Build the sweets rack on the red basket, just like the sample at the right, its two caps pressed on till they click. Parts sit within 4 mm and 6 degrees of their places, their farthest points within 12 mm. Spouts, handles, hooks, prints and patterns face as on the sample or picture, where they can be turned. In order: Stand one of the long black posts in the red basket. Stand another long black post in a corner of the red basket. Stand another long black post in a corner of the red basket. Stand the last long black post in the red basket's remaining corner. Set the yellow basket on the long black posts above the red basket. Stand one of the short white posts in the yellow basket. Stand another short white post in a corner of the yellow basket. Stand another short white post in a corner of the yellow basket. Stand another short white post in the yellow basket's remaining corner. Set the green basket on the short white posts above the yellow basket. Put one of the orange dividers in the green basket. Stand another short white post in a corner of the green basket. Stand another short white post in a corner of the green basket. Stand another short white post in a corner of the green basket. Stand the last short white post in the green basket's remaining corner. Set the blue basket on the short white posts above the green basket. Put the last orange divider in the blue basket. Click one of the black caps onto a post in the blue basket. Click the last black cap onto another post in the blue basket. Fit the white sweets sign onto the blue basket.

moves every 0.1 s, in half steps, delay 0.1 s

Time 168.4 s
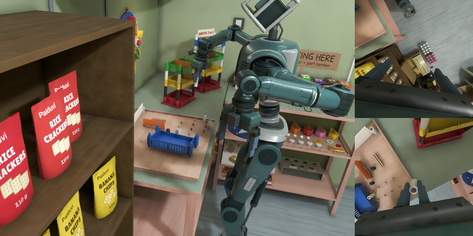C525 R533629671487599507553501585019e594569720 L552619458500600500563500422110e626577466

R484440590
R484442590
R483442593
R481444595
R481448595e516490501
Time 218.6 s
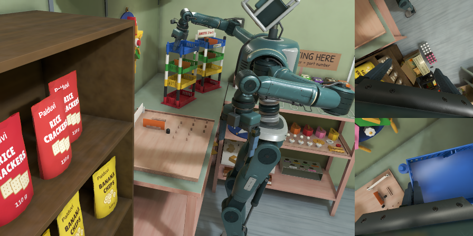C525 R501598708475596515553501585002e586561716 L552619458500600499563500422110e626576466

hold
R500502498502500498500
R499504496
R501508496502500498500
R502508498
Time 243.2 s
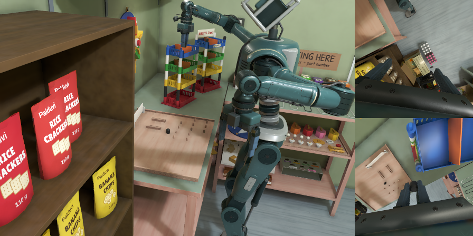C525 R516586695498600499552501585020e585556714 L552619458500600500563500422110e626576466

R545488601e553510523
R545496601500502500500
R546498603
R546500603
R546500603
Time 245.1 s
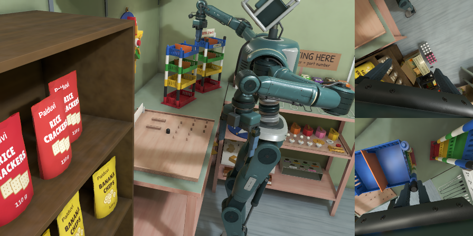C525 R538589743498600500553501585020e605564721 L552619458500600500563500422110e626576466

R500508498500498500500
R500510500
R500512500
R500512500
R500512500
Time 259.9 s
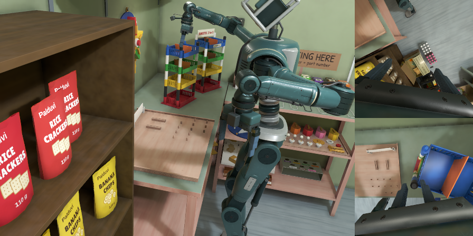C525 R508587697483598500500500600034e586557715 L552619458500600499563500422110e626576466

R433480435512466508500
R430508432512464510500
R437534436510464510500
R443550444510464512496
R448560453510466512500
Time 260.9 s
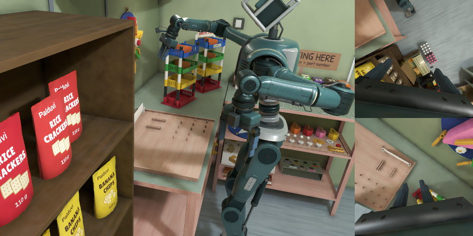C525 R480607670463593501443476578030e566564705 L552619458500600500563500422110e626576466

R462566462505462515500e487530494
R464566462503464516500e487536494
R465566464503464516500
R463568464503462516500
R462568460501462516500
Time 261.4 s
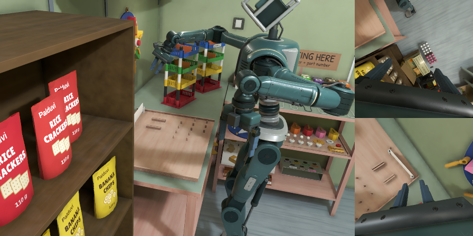C525 R470625660452587489424464554030e562573702 L552619458500600500563500422110e626576466

R461568456499464516500
R459572457497464517500
R459574455497464517500
R461578454497466515500
R461580452497466515500
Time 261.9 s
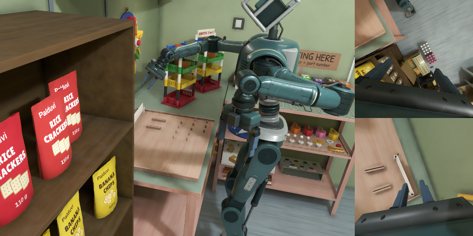C525 R460644648446579471416453528030e556588696 L552619458500600499563500422110e626576466

R464576458498470513500
R469566467498476511500
R482548479499486506500
R490532490498496502500
R495514495
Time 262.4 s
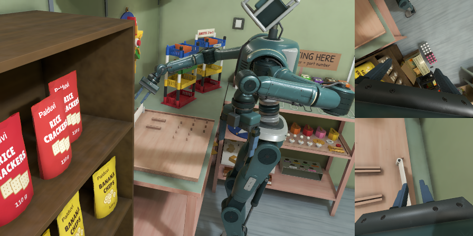C525 R453659641446575461416448515030e552600685 L552619458500600499563500422110e626576466

hold
hold
R500500502
hold
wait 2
R502516498500498502500
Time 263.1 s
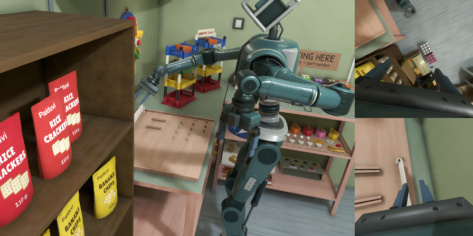C525 R453660641446575461416448515030e552600685 L552619458500600500563500422110e626576466

R504534497499496504500
R504546497499496504500
R502548498
R500544498500498500500
R500536498
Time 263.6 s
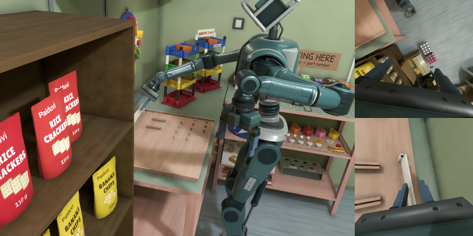C525 R453671640446573459417446513030e552607681 L552619458500600500563500422110e626576466

R500528500
R500520500
R500512502
hold
R506500499
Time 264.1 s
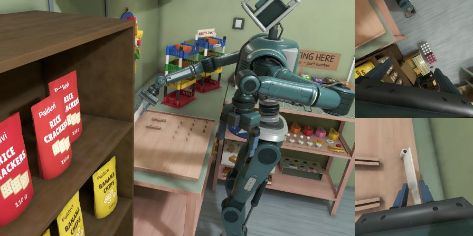C525 R453675640446573459417446513030e552610678 L552619458500600500563500422110e626576466

R512498498502502498500
R516498497
R516498497
R520502496
R518502499
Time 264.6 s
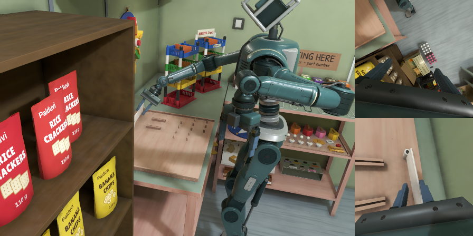C525 R457675639446574460416447513030e554609683 L552619458500600500563500422110e626576466

R514502497
R510500500
hold
hold
hold
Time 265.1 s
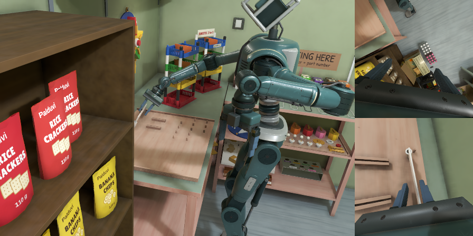C525 R460675639446574460416447513030e555608685 L552619458500600500563500422110e626576466

R500500500500500500470
hold
hold
R500500500
hold
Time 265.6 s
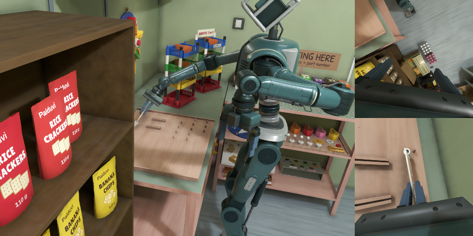C525 R460675639446574460416447513004e555608685 L552619458500600500563500422110e626576466

hold
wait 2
R500478500500502500500
R500456502500506500500
R503438514500518498500e500446533
R506434521499530494500
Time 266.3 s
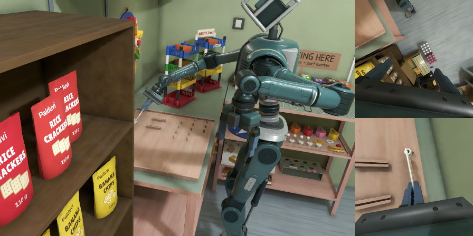C525 R460669640445574462417447516003e555602689 L552619458500600500563500422110e626576466

R507432529497538493500
R509436529497540493500
R510438533495540495500
R512444532495540495500
R510446533495540495500
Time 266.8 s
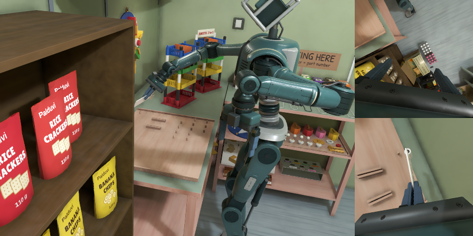C525 R462652647439577479424452545003e558590697 L552619458500600500563500422110e626576466

R510446531497540494500
R509448529497540494500
R511450528497540494500
R511450528495540497500
R509450529495538497500
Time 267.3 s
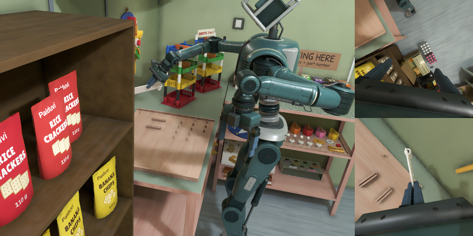C525 R465638655439579499443457570003e559584699 L552619458500600500563500422110e626576466

R511452528495538497500
R511454526495538497500
R511452526495538497500e495472497
R511452526493540497500e493472495
R511454526494540499500e495476495
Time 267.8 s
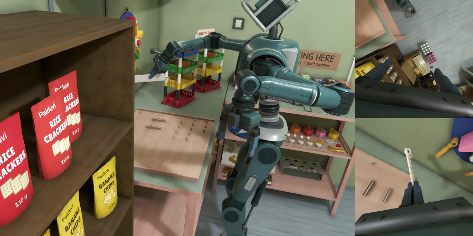C525 R468626663444581516470462588003e559577699 L552619458500600499563500422110e626575466

R513456524494540499500e497480496
R513456524494538499500e495478493
R513454526494538499500e495476493
R513456526494538499500
R513452524494540501500
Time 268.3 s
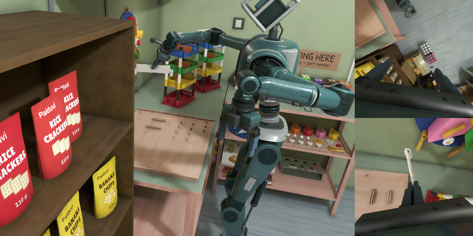C525 R471614669453583529503469595003e558572698 L552619458500600500563500422110e626576466

R513458526494540501500
R513456524494538501500
R513456524494538501500
R510456522494538501500
R510456522496540503500
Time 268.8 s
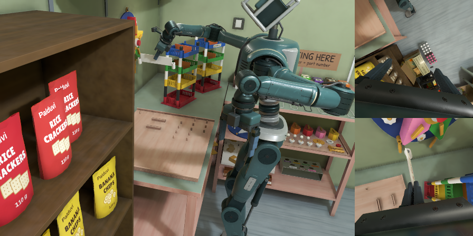C525 R475603676464585539536474590003e556567695 L552619458500600499563500422110e626576466

R513454524496540503500
R515456526496540503500
R515456526497538505500
R515458526497538505500e500472490
R515460528495538505500e504460491
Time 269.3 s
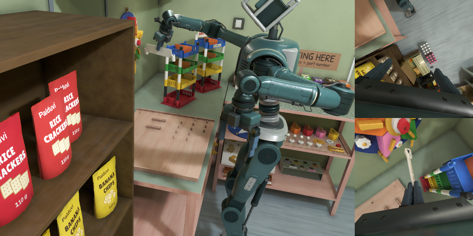C525 R478592682476586545564479574003e555562692 L552619458500600499563500422110e626576466

R516460532495538505500e509454492
R519462535497536505500e511454492
R519464537497538505500e515454491
R521468539499540506500e510458490
R522470541499540506500e511468494
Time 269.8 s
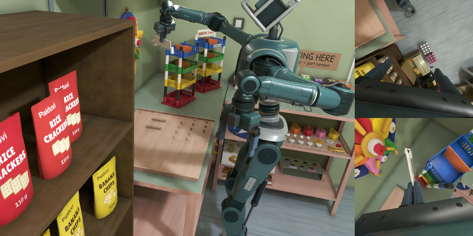C525 R483581691490587548588485545003e558549690 L552619458500600500563500422110e626576466

R523476545497538505500e511474496
R523480549497538505500e509478496
R525482548499540506500e509480496
R528486550501540506500e508488501
R528488552501540504500e505498503
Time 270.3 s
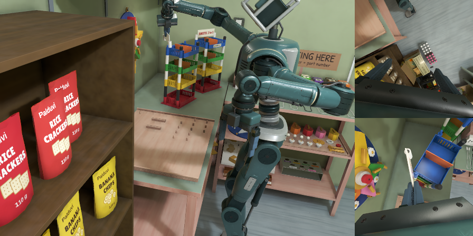C525 R489576703503588548599491511003e560543689 L552619458500600500563500422110e626576466

R529494556501540506500e504502509
R527498556501538506500
R529500558501538506500
R529500558501538506500
R530502562503538506500
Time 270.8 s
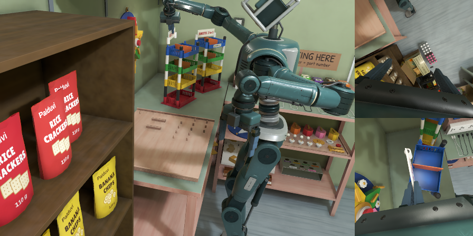C525 R497575718515588545597496475003e561545691 L552619458500600500563500422110e626576466

R530504564503538506500
R527506558501534506500
R523508547501526504500
R516516532502514502500
R509520517502506500500
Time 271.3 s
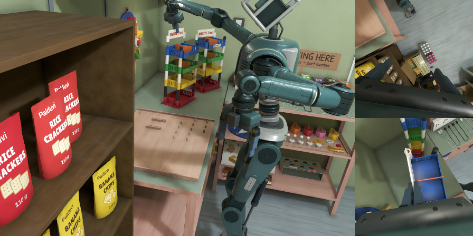C525 R504576733524589540585500448003e561548693 L552619458500600500563500422110e626576466

R503514506
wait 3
R500500500
hold
hold
R500500500
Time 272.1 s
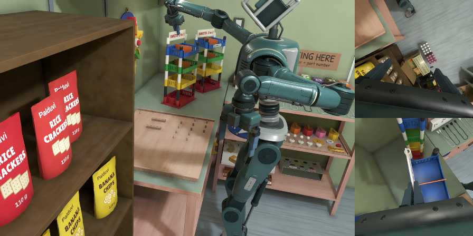C525 R505579734525588540585500447003e562548694 L552619458500600500563500422110e626576466

R498504500500500502500
R498508500503500504500
R500510500
R500510502
R500510500
R500510500
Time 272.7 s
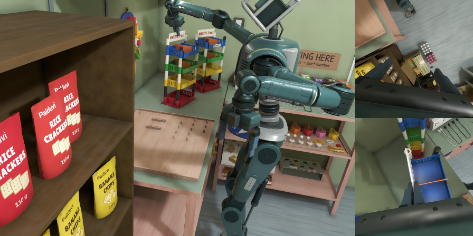C525 R504581734523588541585502447003e563549696 L552619458500600500563500422110e626576466

R500510500
R500512500
R500510500
R500510500
R500510500
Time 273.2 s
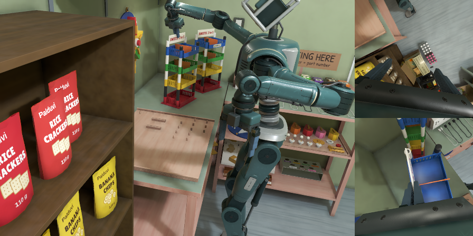C525 R504584734523588541585502447003e564550698 L552619458500600500563500422110e626576466

R500512500
R500512502
R500512502
hold
hold
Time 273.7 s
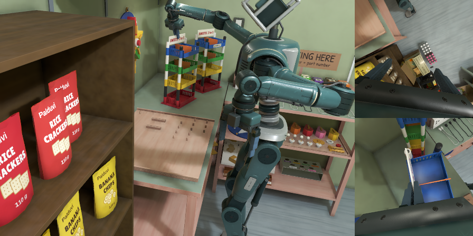C525 R505585734523588541585503447003e564551698 L552619458500600500563500422110e626576466

hold
R498508502
R498504500
R498502500
R498502500500500500517
hold
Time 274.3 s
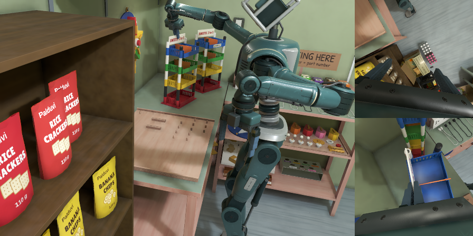C525 R504585734524588541585502447003e564551698 L552619458500600500563500422110e626576466

hold
hold
R502496502
R500478500
R497460494500498500500
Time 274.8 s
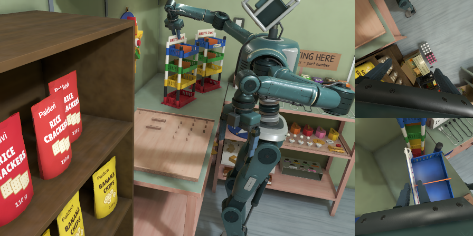C525 R504585734523588541585502447020e564550697 L552619458500600500563500422110e626576466

R484458466503494506500
R466468437508488513500
R454476415512484518500
R448480406512482520500
R448480406512480522500
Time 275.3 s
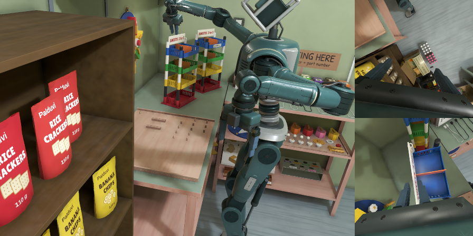C525 R497576720511587548588514455020e564545694 L552619458500600499563500422110e626576466

R446476404513476524540
R445476402513476526500e496476476
R445480402511478526500
R445488400509480525500
R448498404506480523500
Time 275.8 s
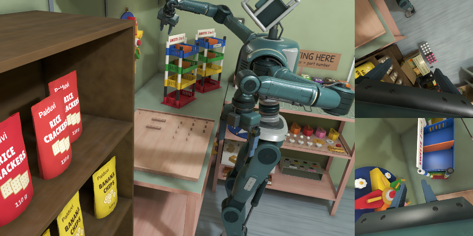C525 R483570695481580557589538476048e562540688 L552619458500600500563500422110e626576466

R456508419506484519500
R468512437503490514500
R477514455501494508500
R485516472
R494510487
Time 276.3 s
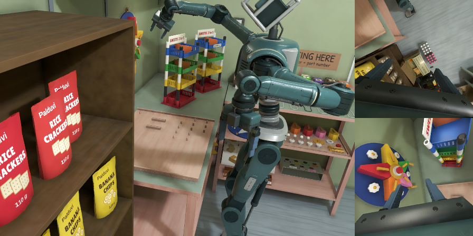C525 R473572677465574557586550487060e557541682 L552619458500600499563500422110e626576466

hold
R500500500
hold
hold
hold
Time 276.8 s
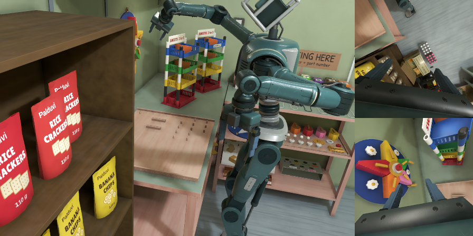C525 R473573676465575557586550487060e557541682 L552619458500600500563500422110e626576466

hold
hold
hold
hold
hold
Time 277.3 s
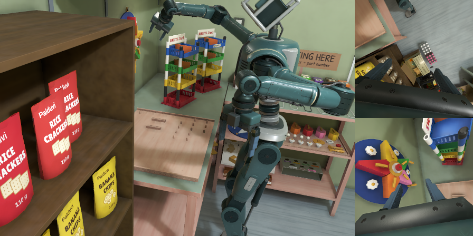C525 R473573676465575557586550487060e557541682 L552619458500600500563500422110e626576466

done
